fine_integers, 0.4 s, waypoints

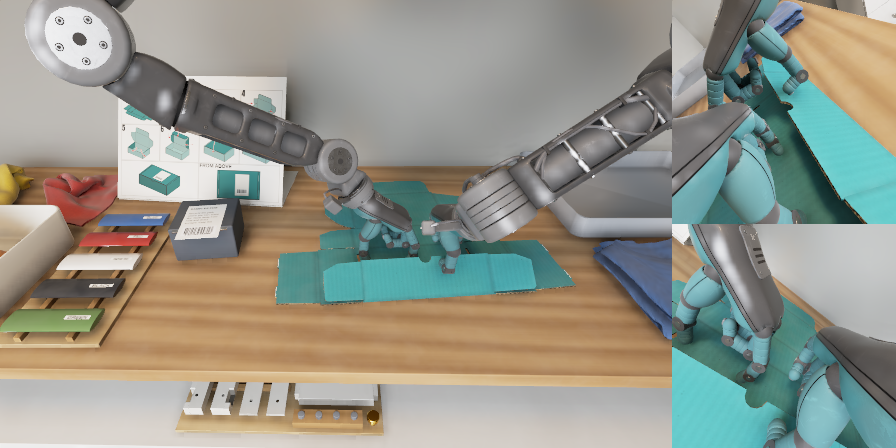R -38 -81 40, 14 -1 -99, 99 -5 14, 30, tips 17 15 107, 16 78 108, 6 44 74, -10 40 66. L -11 6 16, -1 0 -100, 6 100 0, 43, tips 13 -8 123, 15 -88 124, 6 -44 75, -10 -40 66. Base. Camera -566 145 471, 83 -6 -55, -8 -100 -1
-3839,-8095,4034,22017,20941,1420,3032,1723,1535,10704,1605,7759,10755,619,4375,7428,-991,4029,6570,-1088,604,1574,-990,-31345,22,4262,1265,-809,12294,1529,-8783,12398,626,-4358,7471,-1033,-4025,6642,0,0,0

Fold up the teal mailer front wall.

-8696,-7556,4997,20420,22442,1778,3106,1878,1305,10668,1607,7763,10752,627,4378,7457,-993,4030,6429,-1237,1454,-364,-1057,-31383,-358,2772,1280,-1562,12348,1718,-8792,12500,596,-4358,7463,-1007,-4032,6566,0,39,-6
